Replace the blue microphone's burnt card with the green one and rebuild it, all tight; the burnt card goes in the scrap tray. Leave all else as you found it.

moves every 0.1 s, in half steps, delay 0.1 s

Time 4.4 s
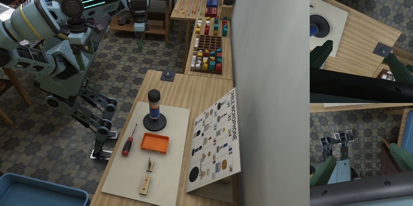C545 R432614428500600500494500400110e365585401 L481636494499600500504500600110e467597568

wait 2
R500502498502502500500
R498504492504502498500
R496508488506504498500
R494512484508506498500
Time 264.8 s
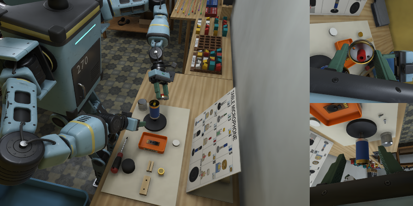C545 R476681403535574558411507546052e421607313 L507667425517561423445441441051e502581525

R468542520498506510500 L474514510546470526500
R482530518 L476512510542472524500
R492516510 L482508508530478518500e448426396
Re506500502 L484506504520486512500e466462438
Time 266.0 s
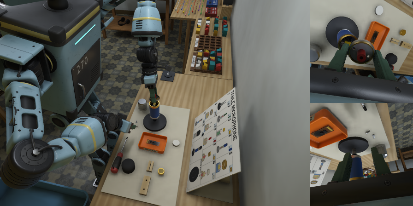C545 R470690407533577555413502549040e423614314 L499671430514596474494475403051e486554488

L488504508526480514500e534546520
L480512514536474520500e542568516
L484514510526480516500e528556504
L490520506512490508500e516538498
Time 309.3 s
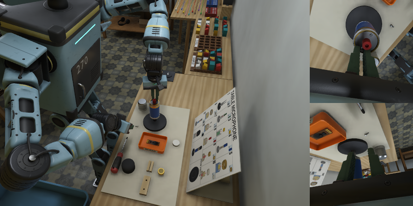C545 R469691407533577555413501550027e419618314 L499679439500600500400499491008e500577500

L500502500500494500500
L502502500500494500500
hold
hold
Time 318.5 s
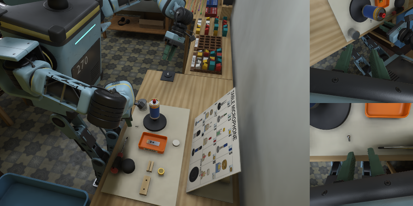C545 R467702420508600500496500400027e467606355 L513646475463584460443445438036e489586559

R516538524
R512524512502502502500 L500500500500500500497
R506510504
L500500500500500500497
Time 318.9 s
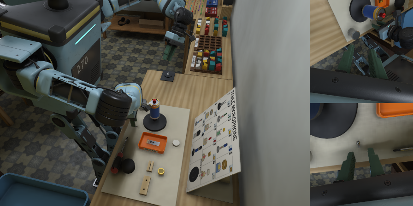C545 R471709426500600500485500401027e469613361 L513646475463584460443445438030e489586559

hold
hold
R498516502500510500495 L500500500
R496530504500516500500
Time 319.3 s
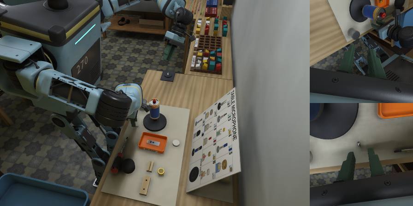C545 R471710426500600500484500401024e468615361 L513646475463584460443445438027e489586559

R496532504500512500494
R500524502
R500514500
hold
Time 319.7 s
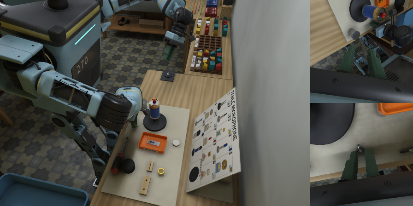C545 R471716426500600500477500403016e468619362 L513646475463584460443445438027e489586559

hold
hold
R500502500
R500504500
R500506500
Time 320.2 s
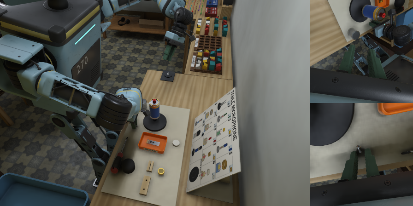C545 R470717426500600500477500403016e468619362 L513646475463584460443445438027e489586559

hold
R500504500
R500500500
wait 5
R500500502
R500500502500500500495
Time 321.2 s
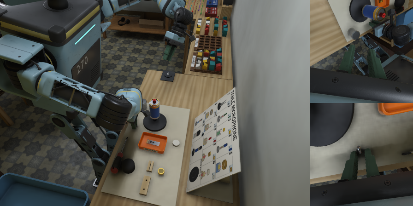C545 R470717426500600500477500403016e468620362 L513646475463584460443445438027e489586559

hold
R500500500500500500496
R500500500500500500497
R500500500500500500497
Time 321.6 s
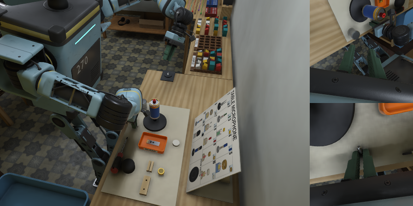C545 R470717427500600500477500403006e468620362 L513646475463584460443445438027e489586559

hold
R500500500500500500497
hold
hold
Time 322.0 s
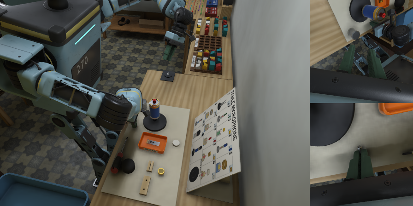C545 R470717427500600500477500403003e468620362 L513646475463584460443445438027e489586559

R500500500500500500504
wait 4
R498480500
R496458502
R498444504498498498500
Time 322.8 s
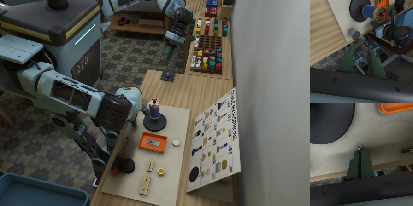C545 R470714427500600500477500403003e468619362 L513646475463584460443445438027e489586559

R498438506498492496500
R502424508498484492500
R504410514498474488500
R510404524498468486500
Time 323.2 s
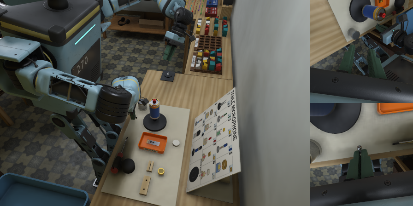C545 R470696429507600499489500401003e470605361 L513646475463584460443445438027e489586559

R516406532500464482500
R524418542504456474500e504434518
R534432552510448466500e502446516
R542442562514444462500
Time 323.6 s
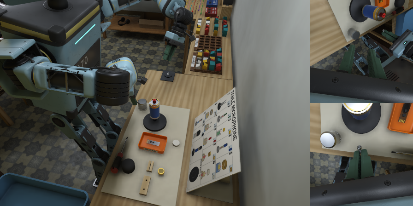C545 R475677437526596508523502403003e471591365 L513646475463584460443445438027e489586559

R546448568514444460500
R556454570518448458500
R566462568522452460500
R578472564526460462500
